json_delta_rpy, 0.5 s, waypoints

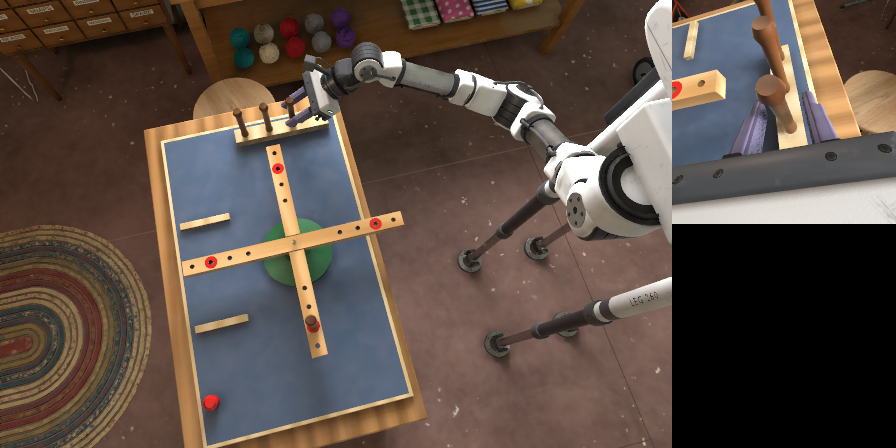R 729 -441 82, 81 1 -58, 1 -100 0, 40. Base. Camera 756 177 1062, -7 -31 -95, -97 22 0

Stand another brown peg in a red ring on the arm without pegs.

{"arm": {"position": {"x": -0.7, "y": 1.2, "z": -1.1}, "grip": 0.02}}
